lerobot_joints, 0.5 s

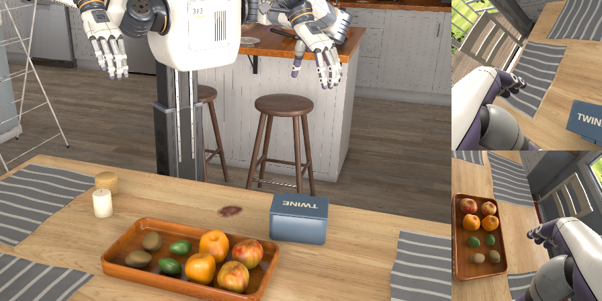R joints 43 121 -32 125 105 -54 20, 387 -437 1224, 0 0 -100, 100 0 0, 96, tips 15 -12 123, 21 106 124, 4 106 125, -13 107 122, -28 104 102. L joints 85 11 -65 85 47 -98 61, 625 -15 1188, 0 0 -100, -100 0 0, 96, tips 15 12 123, 21 -106 124, 4 -106 125, -13 -107 122, -28 -104 102. Torso joints 782. Base. Camera 1530 -872 1535, -76 51 -40, 55 83 0
{"right_j1.pos": 43.3, "right_j2.pos": 120.7, "right_j3.pos": -32.1, "right_j4.pos": 125.3, "right_j5.pos": 104.7, "right_j6.pos": -53.8, "right_j7.pos": 20.0, "right_grip.pos": 100, "right_thumb_x.pos": 14.9, "right_thumb_y.pos": -12.0, "right_thumb_z.pos": 123.1, "right_index_x.pos": 21.1, "right_index_y.pos": 105.6, "right_index_z.pos": 124.2, "right_middle_x.pos": 3.9, "right_middle_y.pos": 106.3, "right_middle_z.pos": 125.3, "right_ring_x.pos": -12.6, "right_ring_y.pos": 106.7, "right_ring_z.pos": 121.6, "right_little_x.pos": -28.1, "right_little_y.pos": 104.4, "right_little_z.pos": 102.2, "left_j1.pos": 84.6, "left_j2.pos": 11.1, "left_j3.pos": -65.0, "left_j4.pos": 85.0, "left_j5.pos": 47.0, "left_j6.pos": -97.9, "left_j7.pos": 61.3, "left_grip.pos": 100, "left_thumb_x.pos": 15.1, "left_thumb_y.pos": 12.0, "left_thumb_z.pos": 123.1, "left_index_x.pos": 21.1, "left_index_y.pos": -105.7, "left_index_z.pos": 124.2, "left_middle_x.pos": 4.0, "left_middle_y.pos": -106.2, "left_middle_z.pos": 125.3, "left_ring_x.pos": -12.5, "left_ring_y.pos": -106.9, "left_ring_z.pos": 121.6, "left_little_x.pos": -28.1, "left_little_y.pos": -104.4, "left_little_z.pos": 102.2, "t1.pos": 782.4, "forward.pos": 0.0, "left.pos": 0.0, "turn_left.pos": 0.0}

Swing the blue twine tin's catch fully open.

{"right_j1.pos": 43.2, "right_j2.pos": 120.7, "right_j3.pos": -32.0, "right_j4.pos": 125.2, "right_j5.pos": 104.7, "right_j6.pos": -54.0, "right_j7.pos": 19.9, "right_grip.pos": 100, "right_thumb_x.pos": 14.9, "right_thumb_y.pos": -12.0, "right_thumb_z.pos": 123.1, "right_index_x.pos": 21.1, "right_index_y.pos": 105.6, "right_index_z.pos": 124.3, "right_middle_x.pos": 3.9, "right_middle_y.pos": 106.3, "right_middle_z.pos": 125.3, "right_ring_x.pos": -12.6, "right_ring_y.pos": 106.7, "right_ring_z.pos": 121.6, "right_little_x.pos": -28.1, "right_little_y.pos": 104.3, "right_little_z.pos": 102.2, "left_j1.pos": 84.5, "left_j2.pos": 11.2, "left_j3.pos": -65.0, "left_j4.pos": 85.1, "left_j5.pos": 46.9, "left_j6.pos": -97.9, "left_j7.pos": 61.4, "left_grip.pos": 100, "left_thumb_x.pos": 15.1, "left_thumb_y.pos": 12.0, "left_thumb_z.pos": 123.1, "left_index_x.pos": 21.1, "left_index_y.pos": -105.7, "left_index_z.pos": 124.2, "left_middle_x.pos": 4.0, "left_middle_y.pos": -106.2, "left_middle_z.pos": 125.3, "left_ring_x.pos": -12.5, "left_ring_y.pos": -106.9, "left_ring_z.pos": 121.6, "left_little_x.pos": -28.1, "left_little_y.pos": -104.4, "left_little_z.pos": 102.2, "t1.pos": 782.4, "forward.pos": 1.8, "left.pos": 1.1, "turn_left.pos": -2.4}
